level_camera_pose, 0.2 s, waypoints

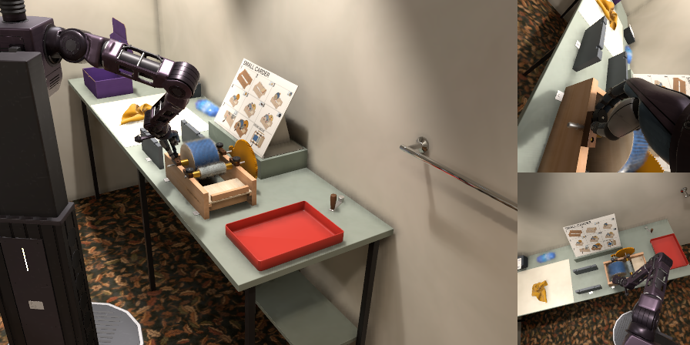R -302 832 1718, 33 94 3, -10 0 99, 20, tips 13 22 104, 20 53 105, 6 57 106, -8 36 47, -18 35 43. Base. Camera 963, 1 47 88, 100 -1 0
R425708679533594503490500599020t500500500i500500500m500500500r500500500l500500500 B500500500

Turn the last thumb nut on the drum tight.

R426708680534594503490500600018i500501500r500499500
